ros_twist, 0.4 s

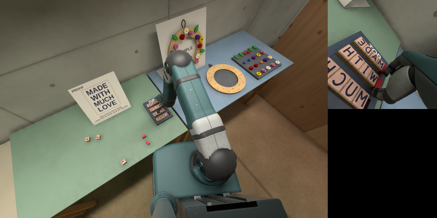R 553 136 39, 7 -15 -99, 89 46 0, 12, tips 15 28 124, 15 66 125, 6 45 63. Base. Camera 5 168 945, 48 -4 -87, -8 -100 0

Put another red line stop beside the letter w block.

twist: {linear: {x: -0.003, y: -0.002, z: 0.003}, angular: {x: 0.00, y: 0.00, z: 0.00}}
gripper: {position: 0.014}
thumb: {thumb_x: -0.002, thumb_y: -0.036, thumb_z: 0.008}
index: {index_x: -0.005, index_y: 0.037, index_z: 0.009}
middle: {middle_x: 0.000, middle_y: 0.000, middle_z: 0.000}
cmd_vel: {linear: {x: 0.000, y: 0.000}, angular: {z: 0.000}}
